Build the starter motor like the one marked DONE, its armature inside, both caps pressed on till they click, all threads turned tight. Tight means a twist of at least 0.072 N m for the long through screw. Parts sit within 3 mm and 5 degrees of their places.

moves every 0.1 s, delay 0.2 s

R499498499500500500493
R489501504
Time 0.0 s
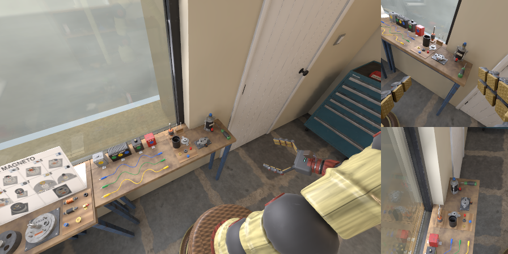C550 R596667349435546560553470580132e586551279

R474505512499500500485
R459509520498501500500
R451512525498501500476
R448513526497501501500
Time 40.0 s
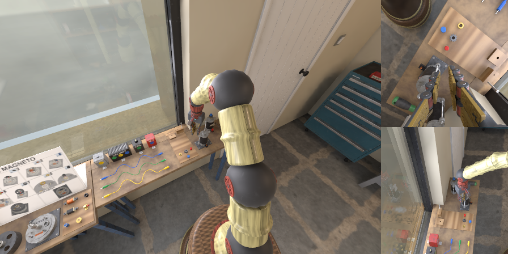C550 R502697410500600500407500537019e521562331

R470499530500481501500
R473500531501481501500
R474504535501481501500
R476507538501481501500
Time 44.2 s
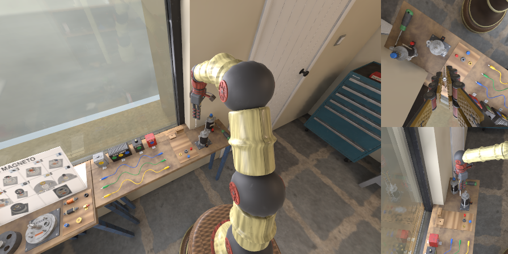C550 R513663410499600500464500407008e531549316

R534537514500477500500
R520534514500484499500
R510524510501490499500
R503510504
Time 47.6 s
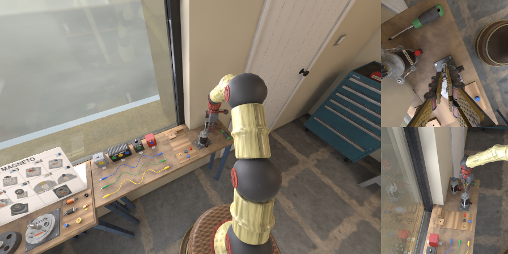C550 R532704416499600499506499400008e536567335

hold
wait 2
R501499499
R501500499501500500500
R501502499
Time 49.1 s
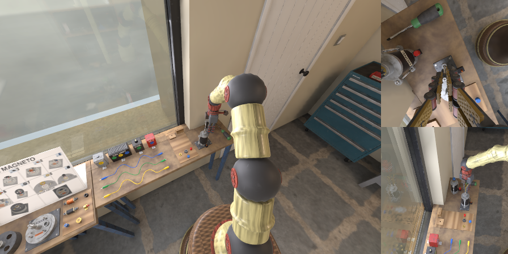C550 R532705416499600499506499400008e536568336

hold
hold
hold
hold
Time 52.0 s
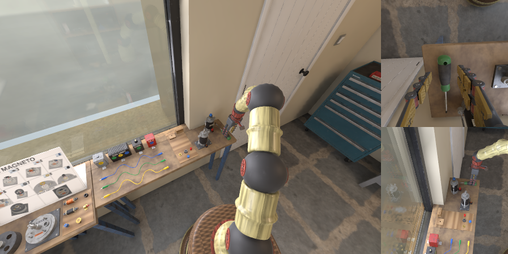C550 R569727426494599510411499454056e558584346

R499507499
hold
hold
R499497499500500499472
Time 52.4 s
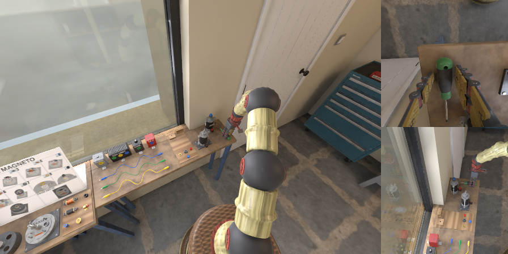C550 R568733426494599510411499454046e558587348

R499498499
R499498499500500500500
hold
R500498499
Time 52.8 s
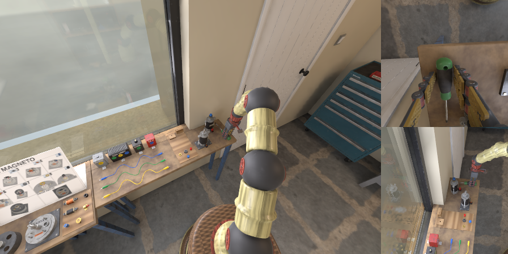C550 R568733427495599510411500454033e558587348

hold
hold
hold
R499481499
R499462499
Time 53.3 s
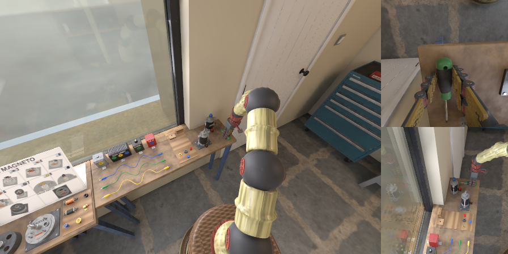C550 R568733427494599510411500454033e558588348

R497444499
R493438495
R488435495
R484437494
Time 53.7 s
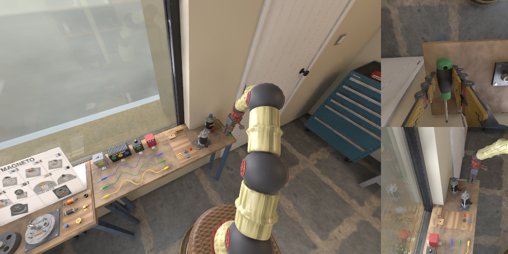C550 R568717426495599511411500454033e556575340

R479439492499499500500
R475443490497497499500
R473450489492489495500
R474459488486481491500
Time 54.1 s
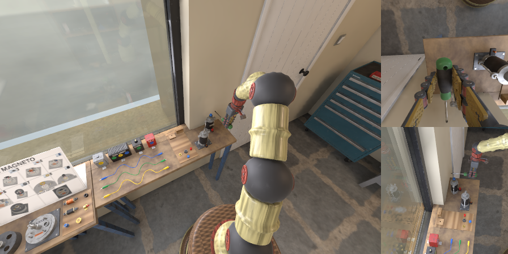C550 R561691424495599510412500453033e550561329

R476468489483477488500
R477474490483476486500
R479478490485475484500
R480479490487475482500
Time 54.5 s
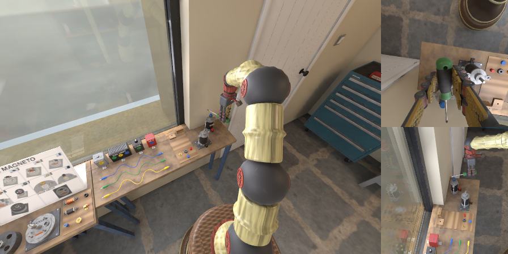C550 R551675419508599491427500431033e540560331

R480480490488475481500
R479482490490475480500
R480485491492475480500
R480487491493475479500
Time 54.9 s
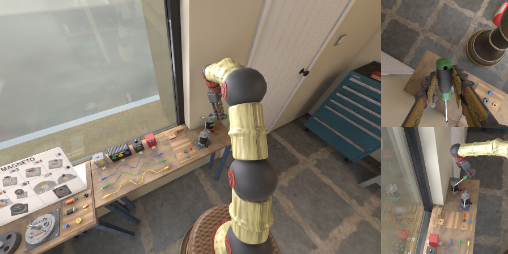C550 R542667416539590482457500410033e527562332

R480487491495475479500
R479488491498475479500
R478489491500475479500
R477490491501475479500
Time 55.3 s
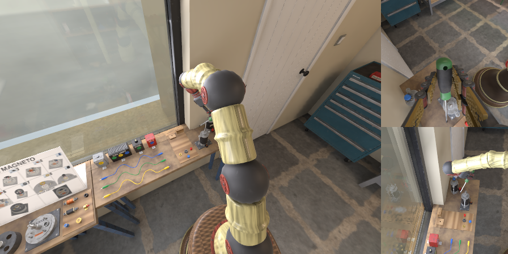C550 R534662412569572495492500400033e515561326

R476492491504476479500
R475494491506476480500
R472498490507475480500
R470501490508476481500
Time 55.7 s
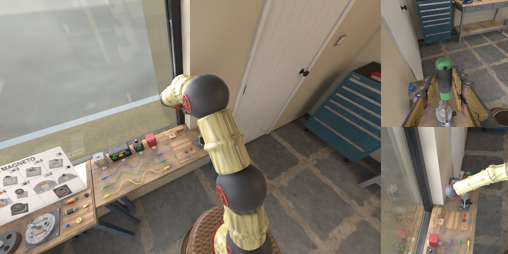C550 R524659409584547525528501404033e504560318

R475509491508480485500
R483514493507485489500
R493511497504492494500
R499503498
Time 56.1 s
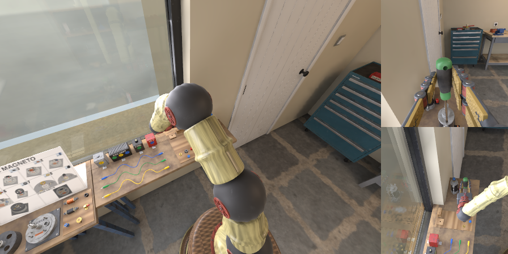C550 R512661406580521556557500418033e495564316

R502498499
R502498499500500501500
R501499499
R499501497501500499500
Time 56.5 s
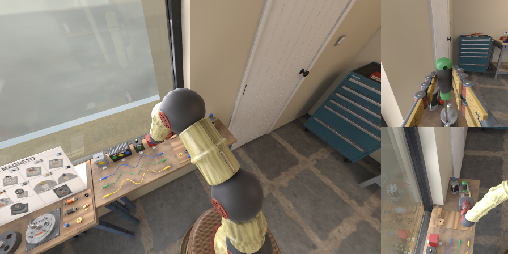C550 R511663405578517560561500421033e494565315

R498503496501500498500
R500504498
R502504500
R504504501
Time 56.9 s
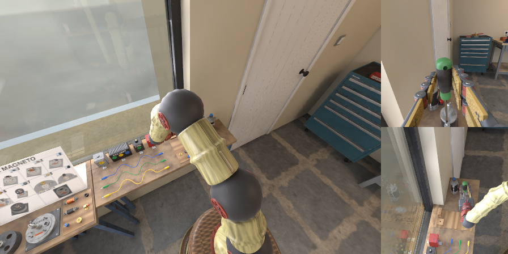C550 R510665405578516560561499421033e493567316

R505504501
R505504501
R504504501
R503504500
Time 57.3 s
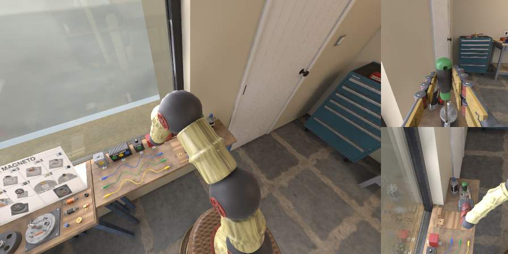C550 R511667405578516560561499421033e492568318

R502505499
hold
Re494504508
R502505500
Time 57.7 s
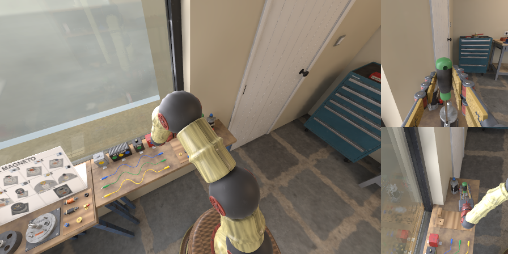C550 R511668406578515561561500421033e492570320

hold
hold
R503503498497500504500
R503501498494500508500
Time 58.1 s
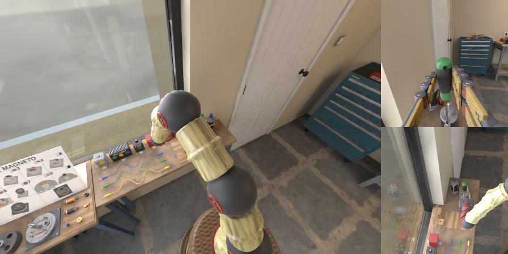C550 R511668407578514561561499421033e491569320

R503501498491500512500
R503500497488500515500
R503500497487500516500
R503500497487500516500
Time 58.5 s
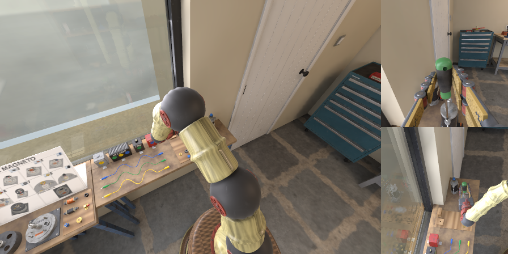C550 R511667407576528559561500421033e497561315

R503500498487500515500
R503500498486500515500
R503500499486500515500
R502500499488500515500
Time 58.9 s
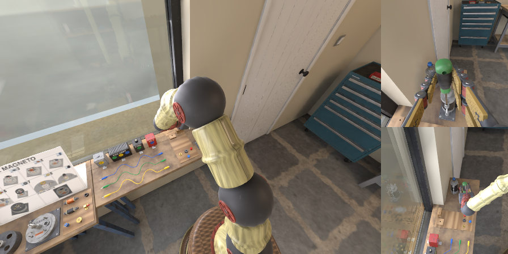C550 R512667407566554552562500421032e507552309

R501500499493500510500
R501501498
hold
hold
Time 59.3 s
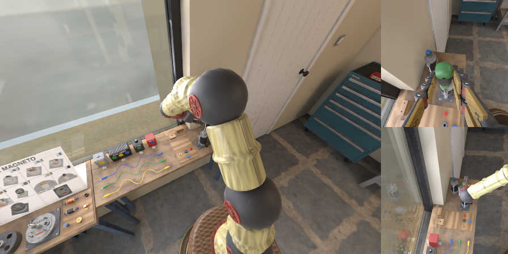C550 R512666407556571543561500421031e511548307

R502501499494500507500
R504501499489500513500
R505501500487500516500
R505502499488500516500
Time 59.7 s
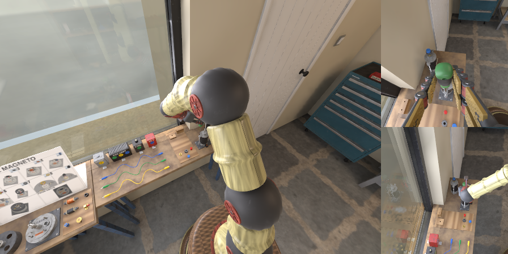C550 R512666407552576540561499421032e516547307

R503502499488500516500
R503502499487500515500
R503502499487500515500
R503503499487500516500
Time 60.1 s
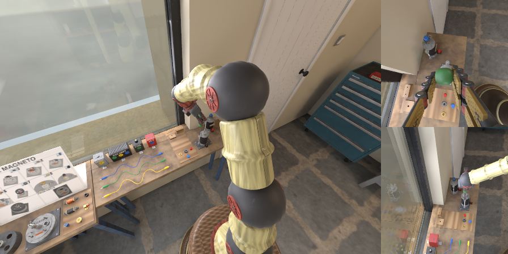C550 R512666408533591526561500421032e521545308

R504503499487500516500
R504503499487500516500
R503503499488500514500
R502503499491500511500
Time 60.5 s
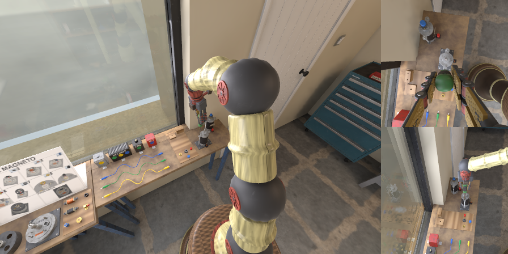C550 R513666408512599509561500421031e528546313

hold
R500502497500500501500
hold
hold
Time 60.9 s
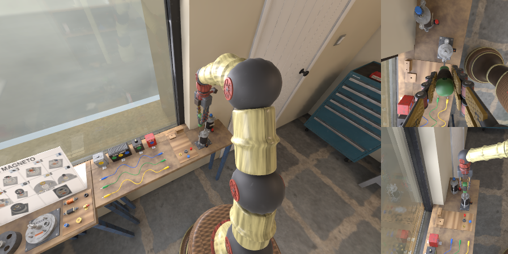C550 R514666408499600499561500421031e529548316

hold
hold
R501502499500515500500
R501502498500532500500
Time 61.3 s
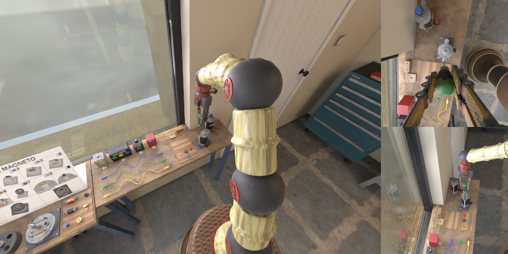C550 R514666408500600500561500421031e530548316

R500502498500546500500
R500502498500555500500
R500502498500560500500
R500503498500561500500
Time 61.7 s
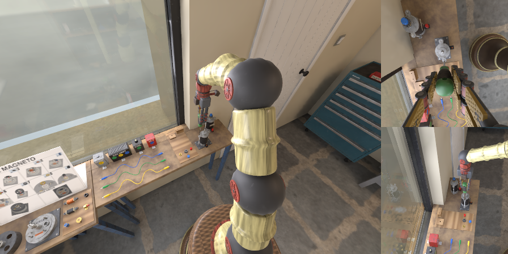C550 R514666408500600500516500401031e530548316

R499503498500561500500
R499503498500561500500
R499503498500561500500
R499503498500561500500
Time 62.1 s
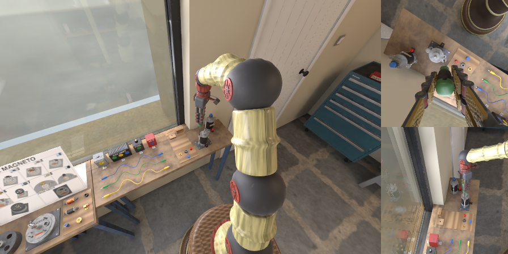C550 R513666408500600500434500425031e529548316

R499503498500561500500
R500503498500561500500
R500503499500561501500
R500503499500561501500
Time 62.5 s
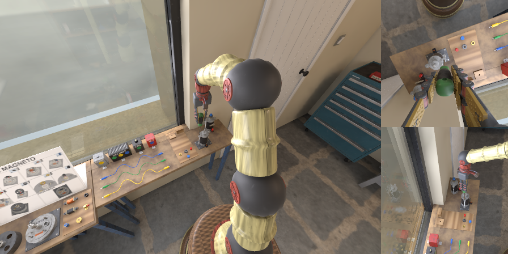C550 R513666408501600500400501504031e529548316

R500503499500561501500
R500503499501561500500
R500503499501561500500
R500503499501561501500
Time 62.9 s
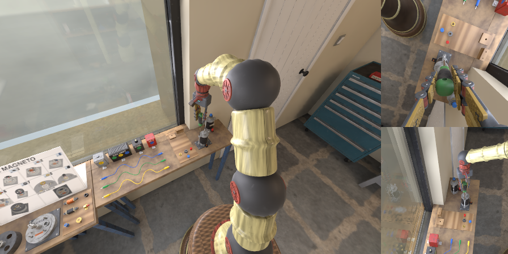C550 R513666408501600500440501580031e529549316

R500503500501561501500
R501503500501561501500
R501503499501561500500
R502503498501560500500
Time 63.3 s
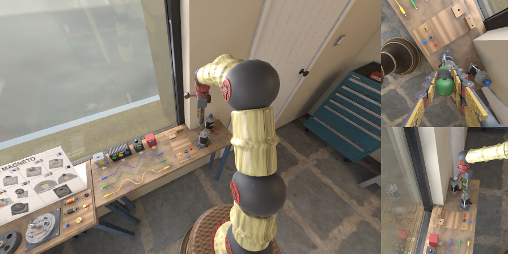C550 R513666409501600499524500597031e529549317

R502503498501552500500
R501503498501540500500
R501503498500523500500
R501503498500509500500
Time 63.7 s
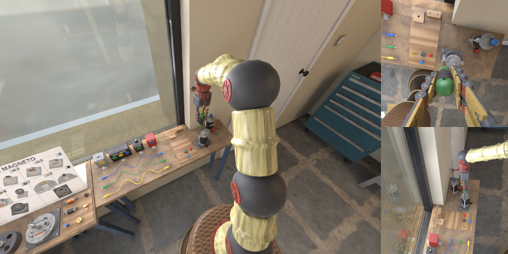C550 R513666409500600500586500551031e529549317

hold
R500503498
R500502498
R501496498
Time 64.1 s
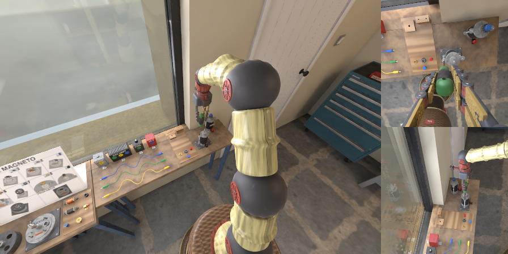C550 R513666409500600500592500539031e529549316

R501491498500498500500
R501489498500488500500
R500493498500475500500
R500497499500459500500
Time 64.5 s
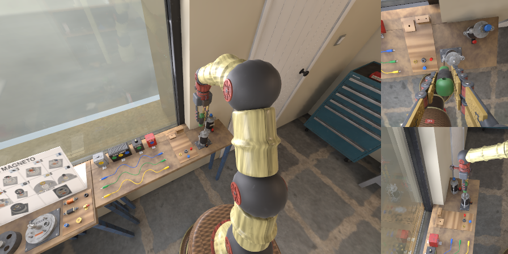C550 R513665408500600500591500542031e530548314

R499498499500448501500
R499498499500442501500
R500498498500441500500
R500498498500441500500
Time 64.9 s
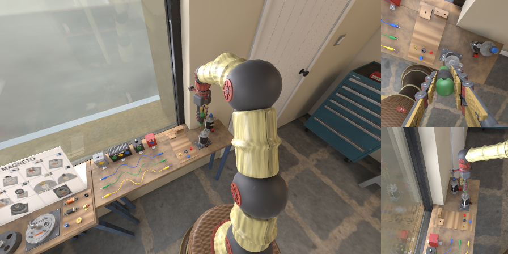C550 R513664408500600500549500587031e530548314

R500498498500441501500
R500498497500441501500
R501499497500441500500
R501499497500440500500
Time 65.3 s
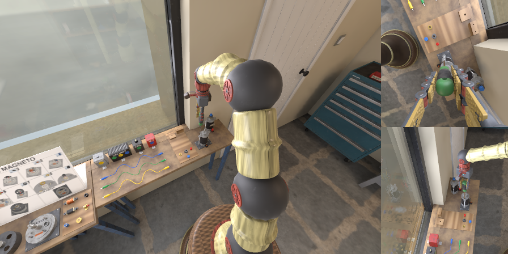C550 R513664408500600500465500594031e530548314

R501498498500440500500
R502498498500441500500
R502498498500441500500
R503498498500440500500
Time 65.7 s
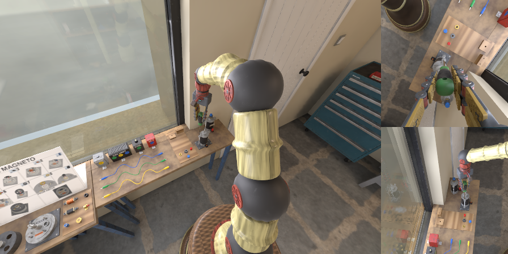C550 R512664407500600500406500533031e530548313

R503498498500440500500
R502498498500441500500
R502498499500441500500
R502498500500440500500
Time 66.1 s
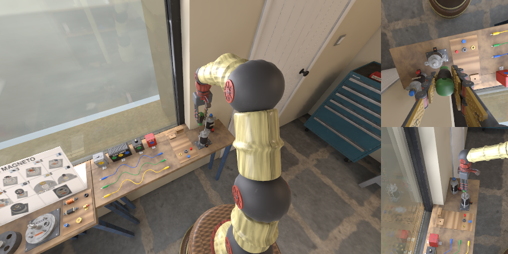C550 R513664407500600500414500449031e530548313

R502499500500440500500
R502499500500441500500
R502498500500443500500
R502497500500453500500
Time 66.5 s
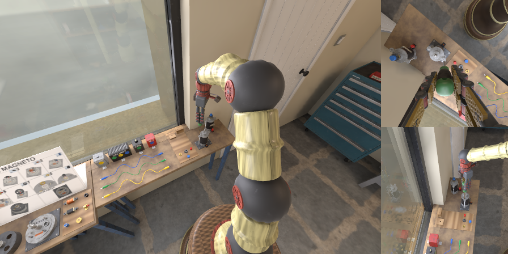C550 R514664407500600500484500401031e530548314

R501498499500465500500
R501498499500481500500
hold
R501498499500499501500
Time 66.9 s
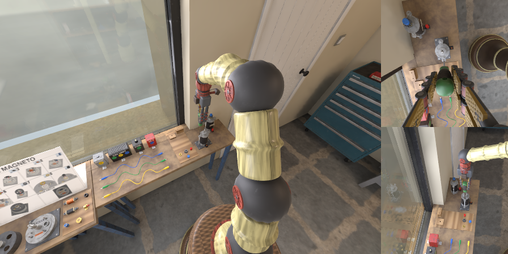C550 R514664407500600500544499410031e530548314

hold
hold
hold
hold
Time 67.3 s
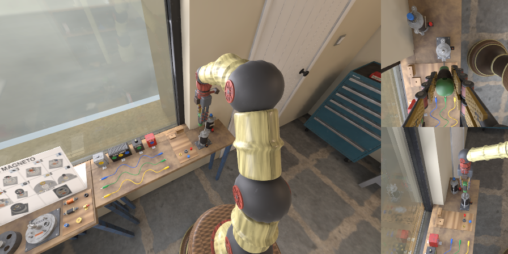C550 R514664407500600500547500412031e530548314

R501501500
R502505500
R502507500
R501505499500502500500
R501502498500512500500
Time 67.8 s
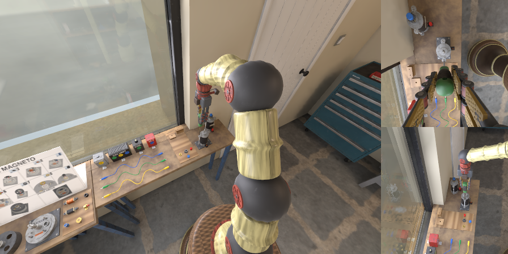C550 R514666407500600500547500411031e530549315

R501502498500525500500
R500503498500541500500
R500503497500553500500
R499503497500558500500
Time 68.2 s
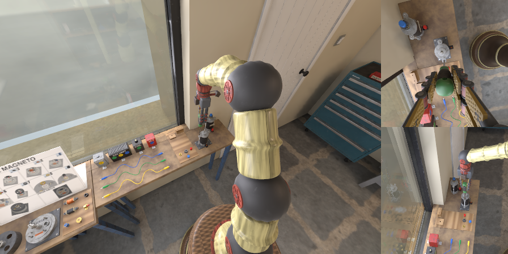C550 R514666408500600500514500401031e530549316

R499502497500560500500
R499502498500560500500
R499502498500560500500
R499502498500560500500
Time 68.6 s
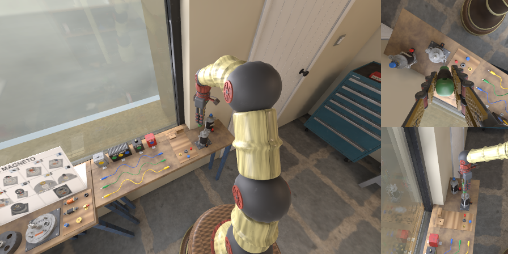C550 R513667407500600500434500425031e530549315

R499502498500560500500
R500502498500560501500
R500502499500560501500
R500502499500560501500
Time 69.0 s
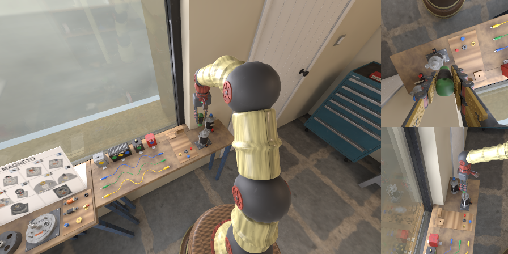C550 R513667407501600500400501503031e529549315

R499502499500560501500
R500502499501560501500
R500502500500560501500
R501502500500560501500
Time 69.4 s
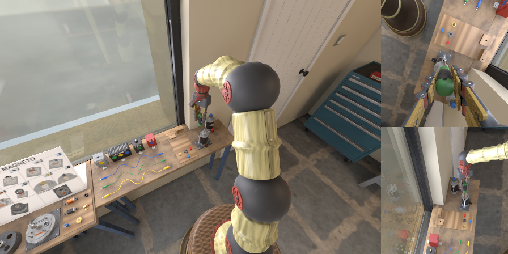C550 R512667408501600500438500578031e529549315

R501502500500560500500
R502502500501560500500
R502502499501560500500
R502502499501560500500
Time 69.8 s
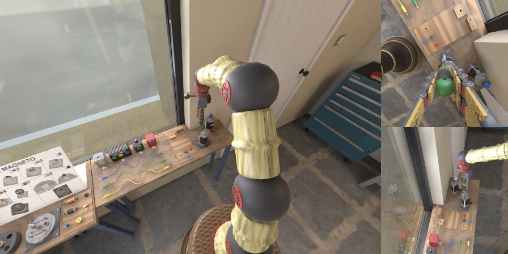C550 R513667408501600499520500598031e529550316

R502502499501558500500
R502502499501548500500
R502502498500535500500
R502502498500519500500
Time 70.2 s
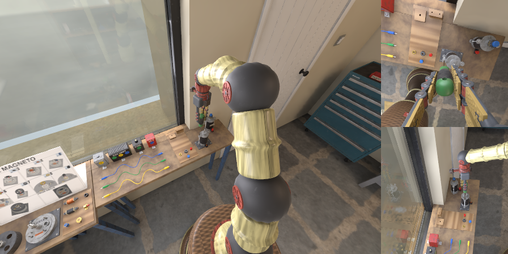C550 R513667409500600500584500554031e529550316

hold
R501502498
hold
R501501498
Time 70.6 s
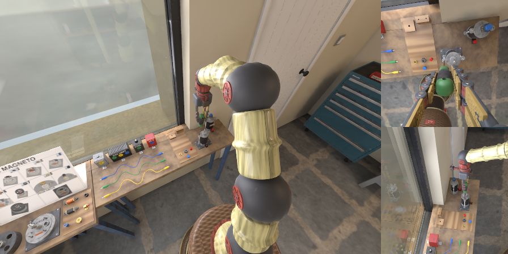C550 R513667409500600500592500539031e530550316

R501496498
R501490498500498500500
R500489498500488500500
R500494498500475500500
R500498499500459500500
